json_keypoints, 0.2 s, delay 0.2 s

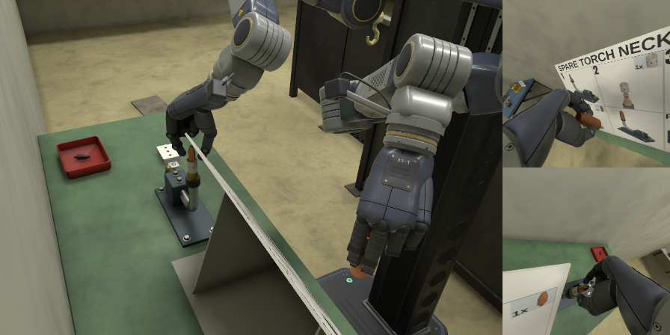R 509 -68 184, -1 0 -100, 69 -72 0, 12, tips 15 28 124, 15 66 125, 6 44 67, -10 41 60, -22 39 54. L 402 269 206, 0 0 -100, -77 -64 0, 17, tips 16 -30 124, 24 -62 126, 6 -61 126, -10 -43 56, -22 -42 51. Base. Camera 720 545 607, -39 -72 -58, -89 45 4
{"right": {"points": [509.7, -67.1, 304.3, 497.8, -56.2, 184.3, 519.9, -79.0, 184.3], "thumb": [14.5, 28.3, 123.8], "index": [15.3, 66.0, 125.4], "middle": [6.4, 44.2, 66.9], "ring": [-10.1, 40.6, 59.6], "little": [-21.8, 39.3, 54.5]}, "left": {"points": [401.7, 269.8, 326.3, 387.8, 257.7, 206.4, 416.1, 281.0, 206.3], "thumb": [16.0, -29.8, 124.0], "index": [24.3, -61.6, 125.8], "middle": [6.3, -61.1, 125.8], "ring": [-10.1, -43.3, 55.9], "little": [-22.0, -42.1, 51.1]}, "base": [0.0, 0.0, 0.000]}

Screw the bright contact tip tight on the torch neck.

{"right": {"points": [510.6, -68.1, 304.8, 493.4, -68.9, 185.0, 525.8, -66.6, 184.7], "thumb": [14.7, 28.3, 123.8], "index": [15.0, 66.2, 125.4], "middle": [6.5, 44.2, 71.8], "ring": [-10.1, 40.3, 64.7], "little": [-21.4, 39.2, 58.1]}, "left": {"points": [402.1, 268.9, 326.5, 393.9, 261.8, 206.5, 410.6, 275.6, 206.5], "thumb": [17.5, -45.7, 119.0], "index": [22.0, -51.6, 122.7], "middle": [6.0, -54.4, 122.8], "ring": [-10.2, -43.5, 55.7], "little": [-21.6, -42.1, 51.2]}, "base": [0.1, 0.0, 0.000]}
